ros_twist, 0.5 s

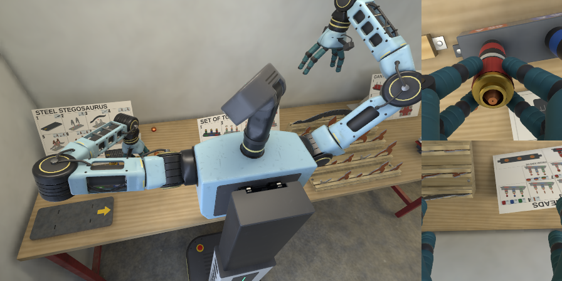R 328 -342 532, 0 0 -100, 0 100 0, 112, tips 19 -66 131, 19 66 131, -19 66 131, -19 -66 131. L 319 375 139, 0 0 -100, 18 98 0, 16, tips 19 17 131, 19 -16 131, -19 -17 131, -19 19 131. Base. Camera -313 217 922, 66 -17 -74, -20 -98 5

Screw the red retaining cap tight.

right_twist: {linear: {x: 0.000, y: 0.001, z: 0.000}, angular: {x: 0.00, y: 0.00, z: 0.00}}
right_gripper: {position: 0.112}
right_thumb: {thumb_x: 0.000, thumb_y: 0.000, thumb_z: 0.000}
right_index: {index_x: 0.000, index_y: 0.000, index_z: 0.000}
right_middle: {middle_x: 0.000, middle_y: 0.000, middle_z: 0.000}
right_ring: {ring_x: 0.000, ring_y: 0.000, ring_z: 0.000}
left_twist: {linear: {x: -0.001, y: 0.001, z: -0.001}, angular: {x: -0.02, y: 0.00, z: -2.08}}
left_gripper: {position: 0.000}
left_thumb: {thumb_x: 0.000, thumb_y: -0.013, thumb_z: -0.006}
left_index: {index_x: 0.000, index_y: 0.019, index_z: -0.010}
left_middle: {middle_x: 0.000, middle_y: 0.018, middle_z: -0.011}
left_ring: {ring_x: 0.000, ring_y: -0.020, ring_z: -0.011}
cmd_vel: {linear: {x: 0.000, y: 0.000}, angular: {z: 0.000}}
